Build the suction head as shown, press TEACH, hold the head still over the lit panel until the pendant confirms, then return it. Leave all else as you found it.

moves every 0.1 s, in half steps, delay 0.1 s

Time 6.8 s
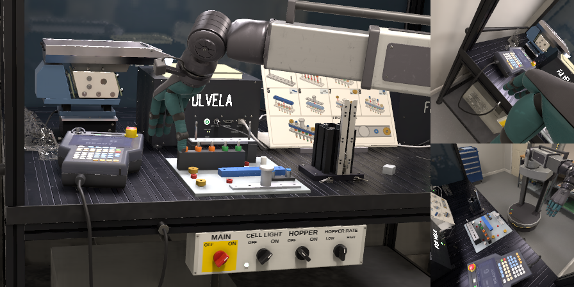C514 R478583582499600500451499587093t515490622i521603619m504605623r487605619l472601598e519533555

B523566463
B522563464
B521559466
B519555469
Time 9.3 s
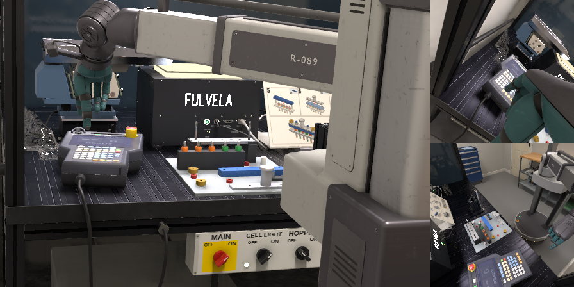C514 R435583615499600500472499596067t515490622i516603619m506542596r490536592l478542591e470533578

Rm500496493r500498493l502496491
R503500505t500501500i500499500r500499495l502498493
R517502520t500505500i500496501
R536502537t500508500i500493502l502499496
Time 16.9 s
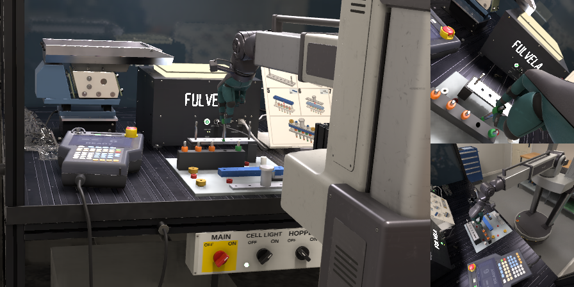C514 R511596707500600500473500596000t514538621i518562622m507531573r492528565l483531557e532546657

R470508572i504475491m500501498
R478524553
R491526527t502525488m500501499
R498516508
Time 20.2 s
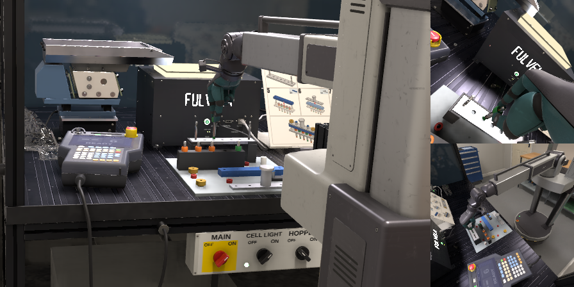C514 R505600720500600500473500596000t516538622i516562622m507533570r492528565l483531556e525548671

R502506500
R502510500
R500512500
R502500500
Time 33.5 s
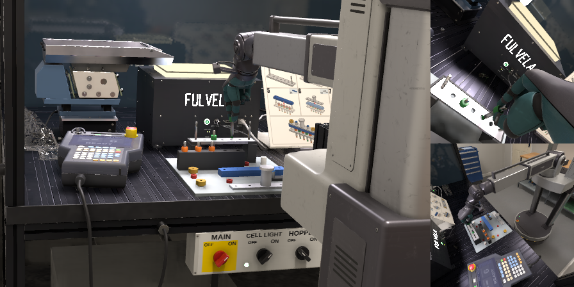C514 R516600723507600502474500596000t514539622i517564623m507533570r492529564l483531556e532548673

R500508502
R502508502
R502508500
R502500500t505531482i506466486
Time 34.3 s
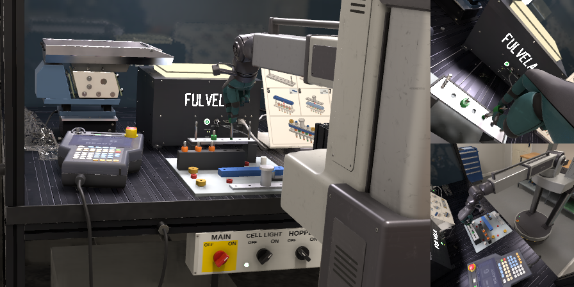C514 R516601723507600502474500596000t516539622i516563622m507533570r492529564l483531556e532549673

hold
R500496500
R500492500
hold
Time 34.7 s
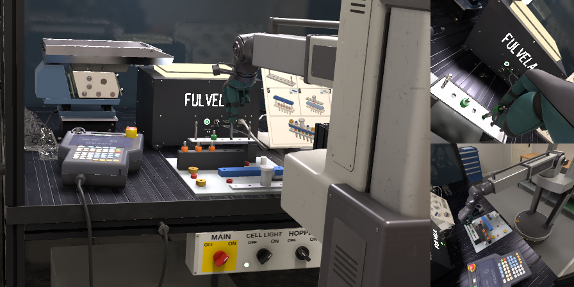C514 R516601723507600502474500596000t517539622i516563622m507533570r492529564l483531556e532548673

R502496502
hold
Rt503532481
R502500500
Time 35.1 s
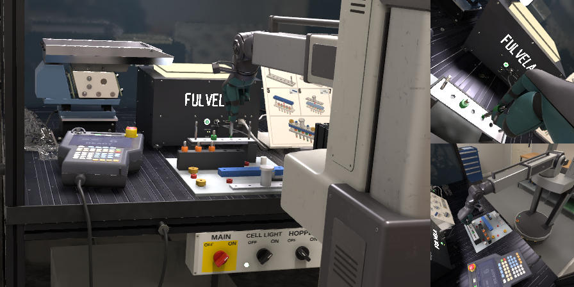C514 R516600723508600502474500596000t517539622i516564622m507533570r492529564l483531556e532548673

R502502498
R504504499
hold
R502502500
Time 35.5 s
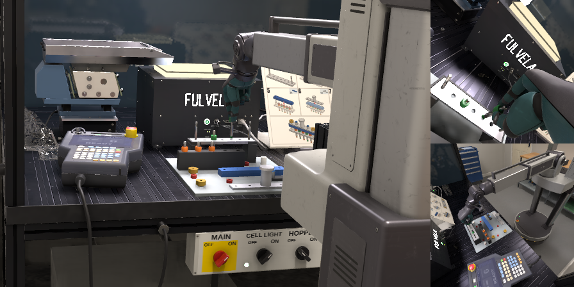C514 R516600723508600502474500596000t516540622i516564622m507533570r492529564l483531556e532548673

R502504500
R502508500
R502512500
R502500500
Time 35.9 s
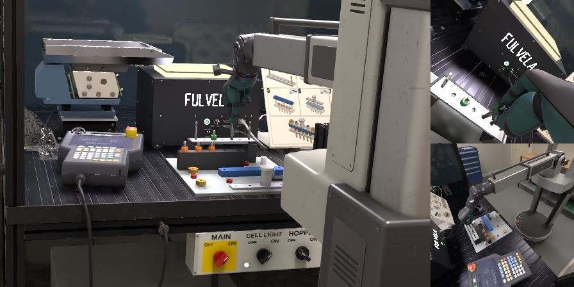C514 R516601723507600502474500596000t516540622i516564622m507533570r492529564l483531556e532549673

hold
hold
hold
hold
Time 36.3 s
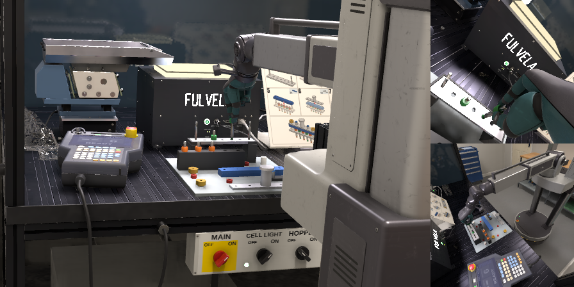C514 R517601723507600502474500596000t516540622i516564622m507533570r492529564l483531556e532549673

hold
R500496500
R500492500
R500492502
hold
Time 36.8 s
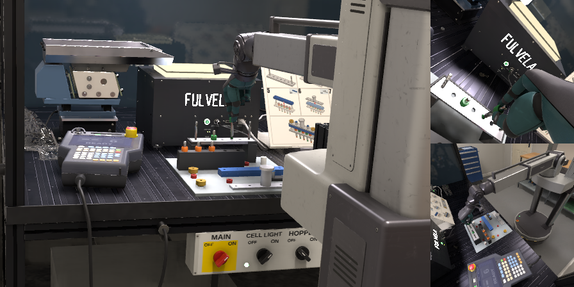C514 R516600723507600502474500596000t516540622i516564622m507533570r492529564l483531556e532548673

Rt502532482i507464485
hold
hold
R502502500
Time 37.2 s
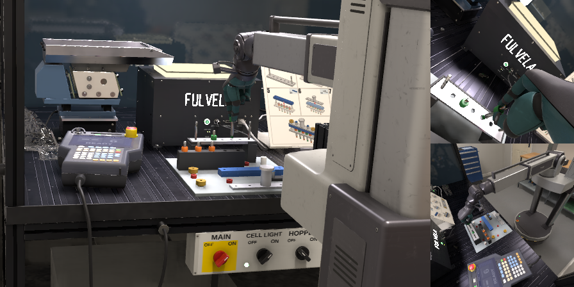C514 R516600723508600502474500596000t515540622i516564622m507533570r492529564l483531556e532548673

R502504500
R502506500
R502508500
R502508500
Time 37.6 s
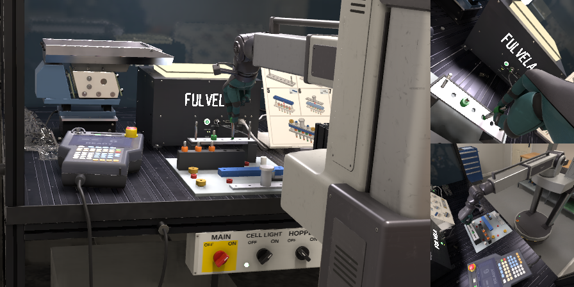C514 R516601723507600502474500596000t513540622i516563622m507533570r492529564l483531556e532548673

R502508500t507532481
R502500500
hold
hold
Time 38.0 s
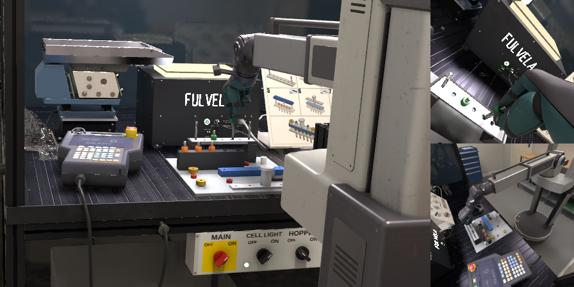C514 R517601723507600502474500596000t514540622i516563622m507533570r492529564l483531556e532549673

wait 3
R500496500
R500492500
hold
hold
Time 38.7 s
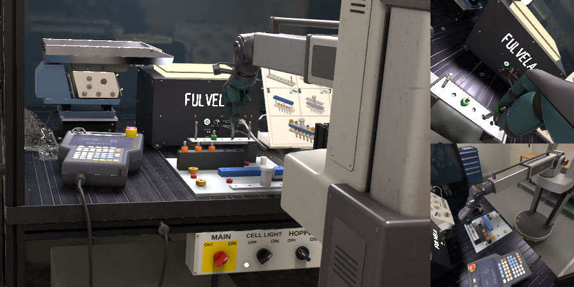C514 R516600723507600502474500596000t514540622i516563622m507533570r492529564l483531556e532548673

hold
R500500502
R498500502
R498502502
hold
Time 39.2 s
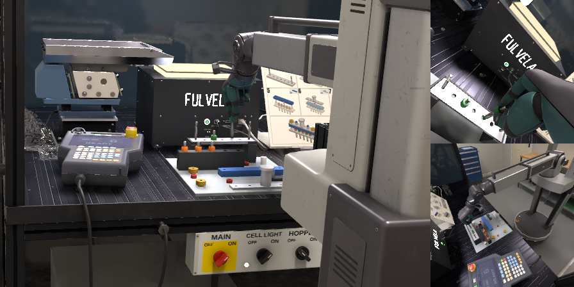C514 R516600723507600502474500596000t514540622i516563622m507533570r492529564l483531556e532548673

R500504502
R502506502
R502510500
R502512500
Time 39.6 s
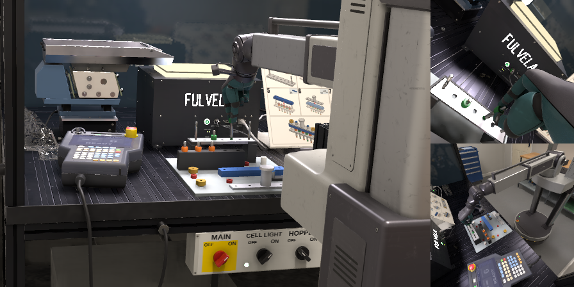C514 R516601723507600502474500596000t514540622i516563622m507533570r492529564l483531556e531549673

R502500500
hold
R502500502
hold
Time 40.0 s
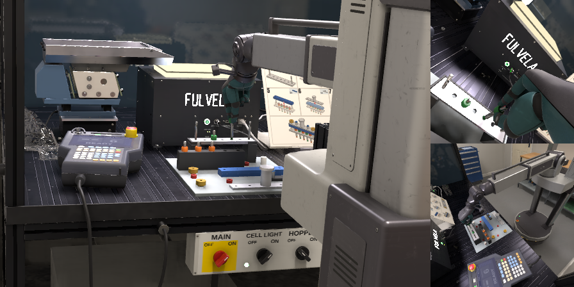C514 R516601723507600502474500596000t514540622i516564622m507533570r492529564l483531556e531549673

Rt508532482
hold
R500498500
R500496500
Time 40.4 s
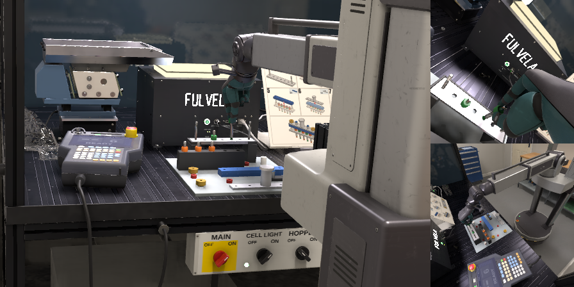C514 R516601723508600502474500596000t516539622i516563622m507533570r492529564l483531556e531549673

R500492500
hold
Rt503533481i507465485
hold
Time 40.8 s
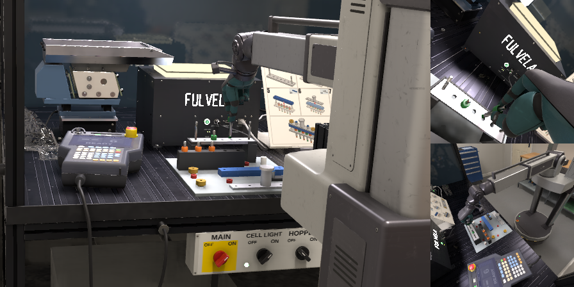C514 R516600723508600502474500596000t518539622i516563622m507533570r492529564l483531556e531548673

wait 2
R506500501t502533481
R508502500
R506502499
R504502501
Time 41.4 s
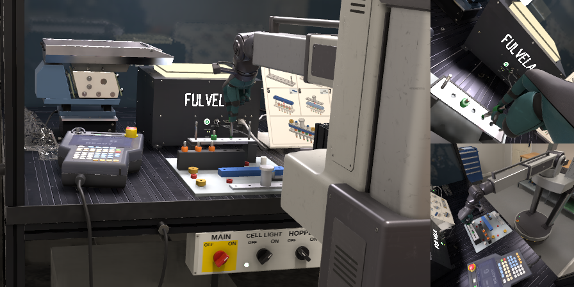C514 R516600723507600502474500596000t518539622i516563622m507533570r492529564l483531556e532548673

R502506500
R502510500t502532481
R500512500
R502500500
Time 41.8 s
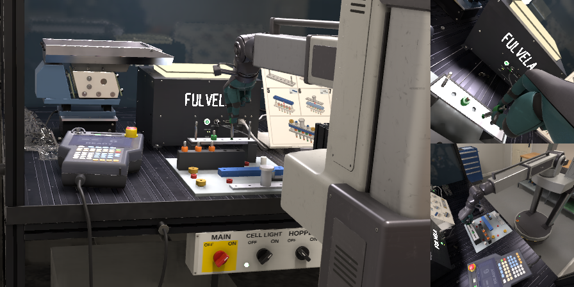C514 R517601723507600502474500596000t517539622i516563622m507533570r492529564l483531556e532549673

hold
R502500502
hold
hold
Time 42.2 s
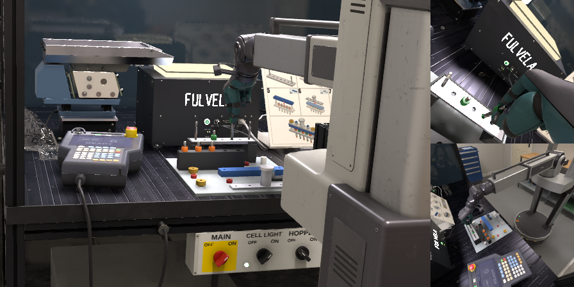C514 R517601723507600502474500596000t517539622i516563622m507533570r492529564l483531556e532549673

Rt501532481
hold
R500494500
R502492500
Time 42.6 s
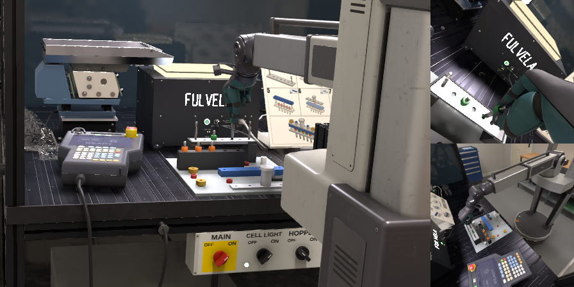C514 R517601723507600502474500596000t514539622i516563622m507533570r492529564l483531556e532549673

R502494500
hold
Rt508532482
hold
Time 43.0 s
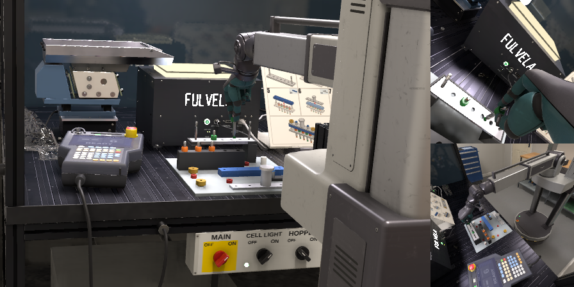C514 R517600722507600502474500596000t511540621i516563622m507533570r492529564l483531556e532548672

R500500502500500502500
R498500502501500504500
R496500499503500507500
R496500499505500507500
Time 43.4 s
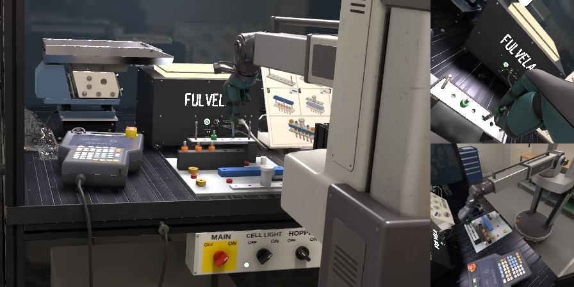C514 R516600723506600503474499596000t512539621i516563622m507533570r492529564l483531556e532548672

R498500500503500505500
hold
hold
Rt509532482
R502502500
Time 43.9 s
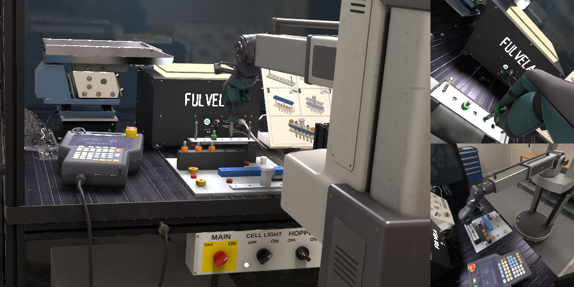C514 R515600722503600504474496596000t512539621i516563622m507533570r492529564l483531556e533549671

hold
R502504500
R502508500
R502510500
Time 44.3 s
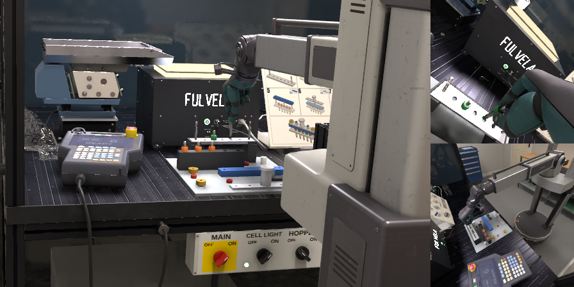C514 R516601722503600504474497596000t515539622i516563622m507533570r492529564l483531556e533549671

R502508500
R502500500
hold
hold
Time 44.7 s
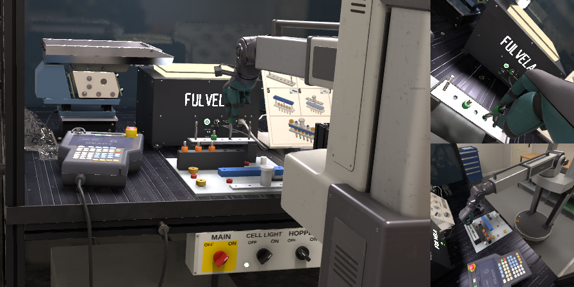C514 R516601722503600505474496596000t515539622i516563622m507533570r492529564l483531556e533550671

hold
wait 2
R502496502
R502492502
hold
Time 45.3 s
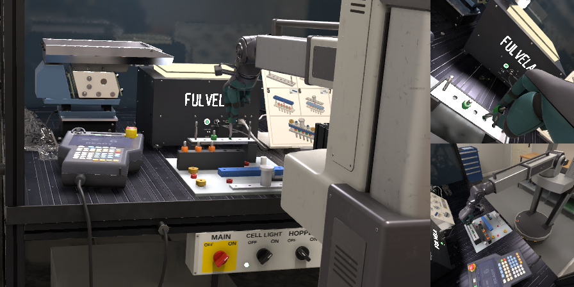C514 R516601722503600504474497596000t515539622i516563622m507533570r492529564l483531556e533549671

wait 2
R502500500
R506500499
R508502500
hold
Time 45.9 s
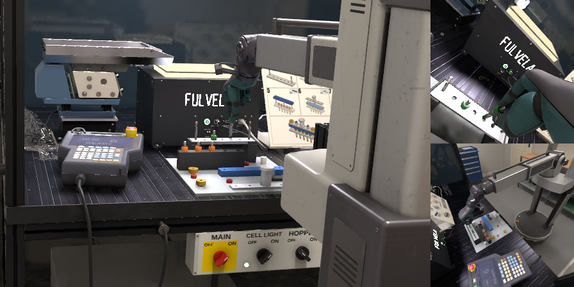C514 R516600722503600504474497596000t515539622i516563622m507533570r492529564l483531556e534549671

R502504500
R502508500
R502510500
R502510500
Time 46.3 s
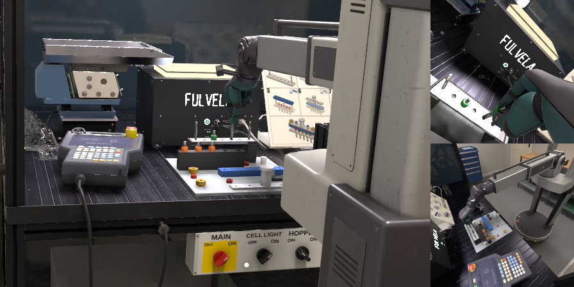C514 R517601722503600504474497596000t515539622i516563622m507533570r492529564l483531556e534550671

R500510500
R500510502
R502508502
hold
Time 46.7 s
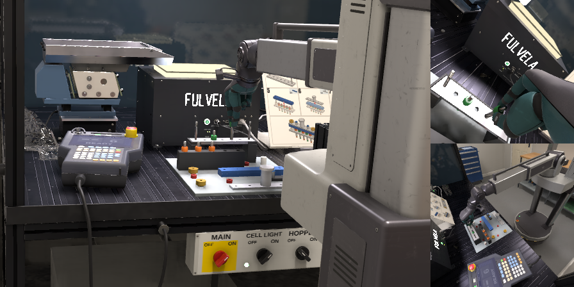C514 R517604722503600504474497596000t515539622i516563622m507533570r492529564l483531556e534552671

hold
hold
R500508500
R500518500
R500528502
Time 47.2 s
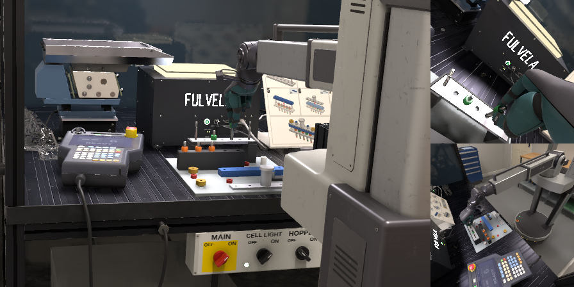C514 R517605722503600504474497596000t515539622i516563622m507533570r492529564l483531556e534553671

R500534502
R502530500
R502520500t504526487i505473490
Rt501509497i501491498r500500499
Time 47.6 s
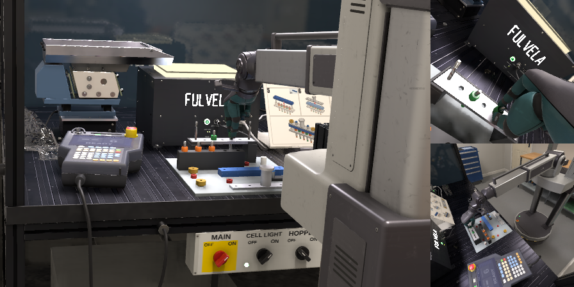C514 R516611722503600504474497596000t515539622i516563622m507533570r492529564l483531556e534558671

Rt500499500i500501500r500500499l500500499
Rr499500500l499500500
Rt500499500r499500500l500500501
Rt500499500i500499500r500500501l500500501
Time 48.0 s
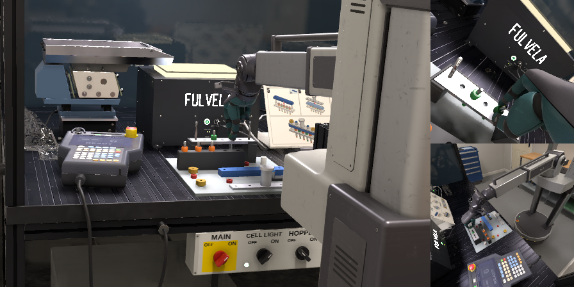C514 R517612722503600504474497596000t515538622i515566623m507533570r492529564l483531555e534559671

Rt500497500i499502500r501500500l501500500
Rt500490500i499506500m500500504r500500503l500500502
Rt500486500i500508500m500501505r500501507l500499506
Rt500486500i500504500m499502511r499501506l500500510
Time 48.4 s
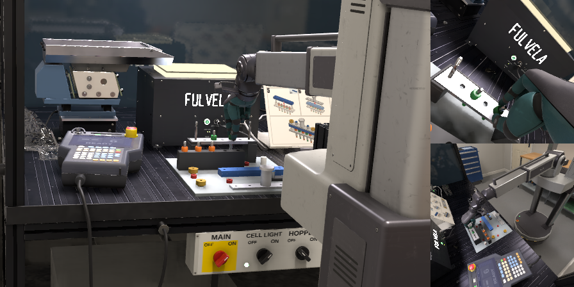C514 R517612722503600504474497596000t515535622i515568623m507533570r492529565l483531556e534559671

Rt500495500i501500500m499501506r499502509l500500510
Rt500501500i500497500m500500508r499501503l500500505
Ri500497500m500501506r500501503l500500504
Ri500497500r500501503l500501502
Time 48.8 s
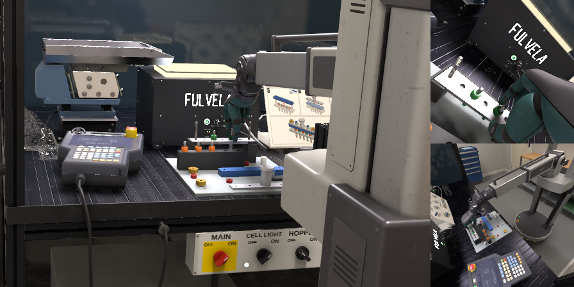C514 R517612722503600504474497596013t515524622i515571623m506534580r491531575l482531566e534559671

Ri500498500m500501503l500501502
R500496500m500501502l500501502
R500478500m500501502l500501503
R498458498
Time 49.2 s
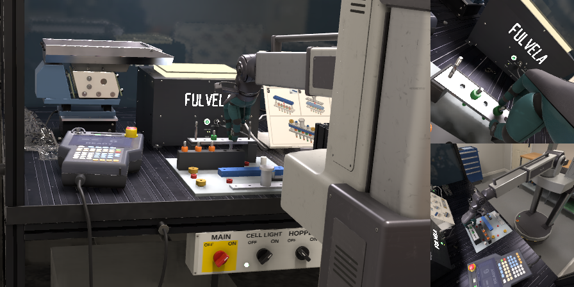C514 R516612722503600504474497596011t515526622i515569623m507535585r491532578l482531568e534559671

R482454478500500502500m500501501
R460462456498498502500
R443482438496498501500
R436498432495500503500
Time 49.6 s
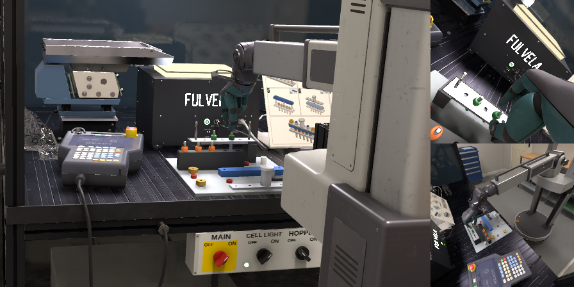C514 R512604717502600504473497596011t515526622i515568623m507536587r491532579l482532570e531552667

R436506431495500503500
R441506436
R455504450498500502500
R470502468
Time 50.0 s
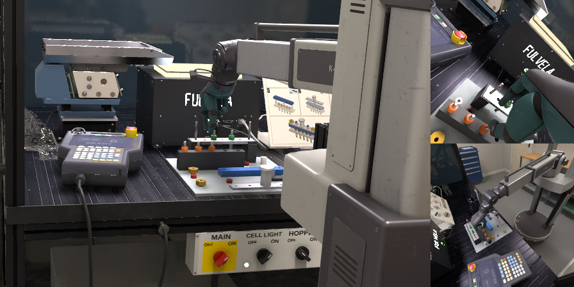C514 R499604703501600502473499596011t515526622i515568623m507536587r491532579l482532570e520551654

R487500485498498502500
R496500497
hold
hold
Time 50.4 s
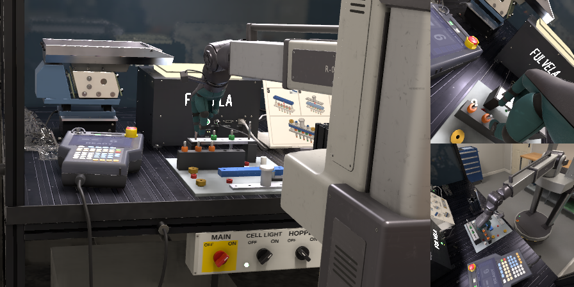C514 R494604698500600500472500596011t515526622i515568623m507536587r491532579l482532570e517551651

R504520501
R504540501500502500500
R502546500
R502542500
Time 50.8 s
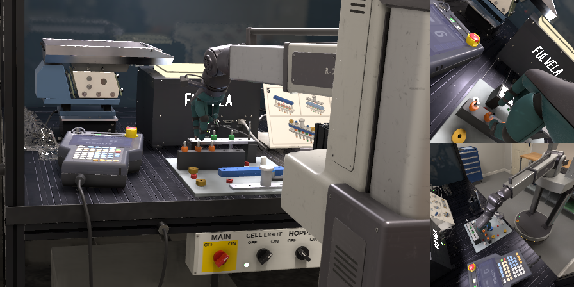C514 R495608698500600500473500596011t515526622i515568623m507536587r491532579l482532570e517555651

R502530500
R502520500
R502510500
hold
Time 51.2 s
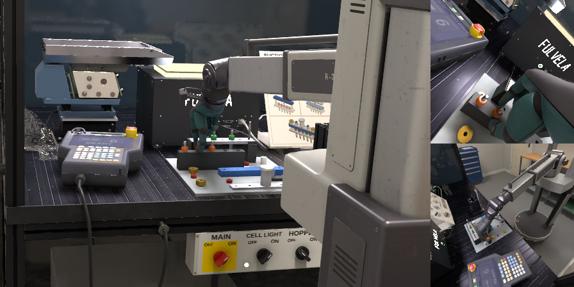C514 R495615698500600500473500596011t515526622i515568623m507536587r491532579l482532570e517561651

hold
Rt500501500
Rt500505500i500497500
hold
Rt500504500i500497500
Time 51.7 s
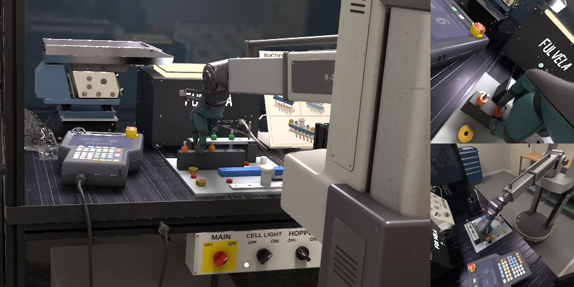C514 R495616698500600500473500596008t515529622i515567623m507536587r491532579l482532570e517561651

Rt500504500i500496499
Rt500504500i501495499
Rt500504500i501498500
Rt500504500i500504501
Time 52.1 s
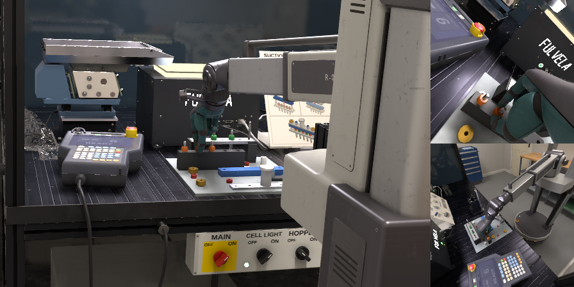C514 R495616698500600500473500596001t515533622i516563622m507536587r491532579l482532570e517561651

Rt500503499i499502500
Rt501512495i501491498m500499496r500499496l501500498
Rt502523490i503477493m500498496l501499496
Rt503524489i504475492m500498496r500499496l502499496
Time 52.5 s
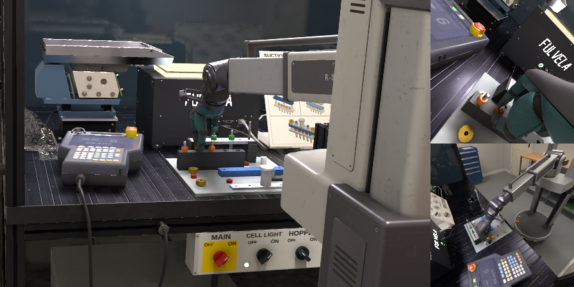C514 R495616698500600500473500596000t515537621i516564622m507536585r491531577l482532569e517561651

Rm500498496r500499496l502499496
Ri504477493m500498496r500499496l502500496
Rm500499496r500499496l501499496
Rm500499496r500499496l501499496
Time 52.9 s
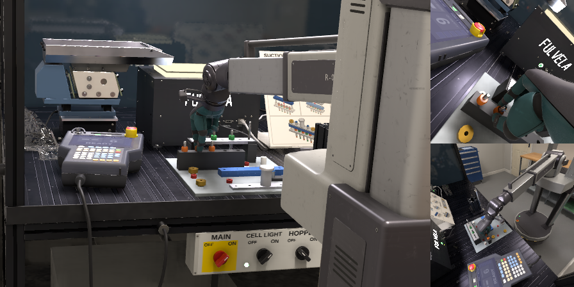C514 R495616698500600500473500596000t515538621i516563622m507533580r492530573l484531563e517561651

Rm500499496r500499496l500499497
R502496502m500499496r500499496
R502478502m500499496r500499496l500501498
R502454500t505523489m500499496r500499496
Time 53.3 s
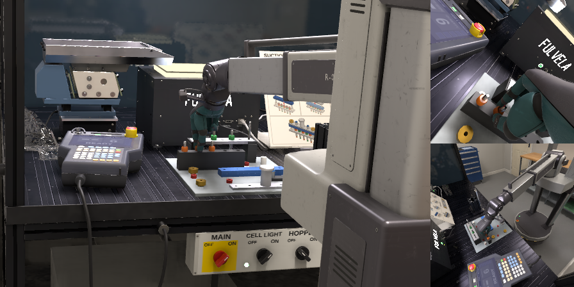C514 R495615698500600500473500596000t514537621i517562622m507532576r492529569l484530560e517561651

R502428500
R504416503m500500497r500500496l500501499
R517424520
R531446541
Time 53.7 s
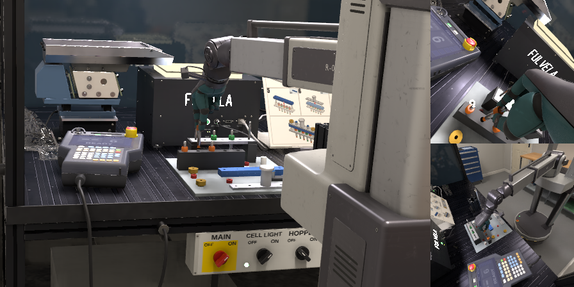C514 R495600699500600501473499596000t514537621i517562622m507532572r492528566l483531557e518550651

R543476561498500502500
R551500573t506523489i502478493m500501499r500501498
R556510578
R553512571
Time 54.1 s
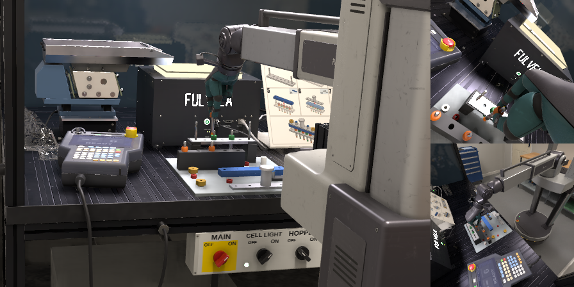C514 R504596712500600499473501596000t515537621i516562622m507532570r492529564l483531557e524544662

R536516548
R519520526
R508514510
hold
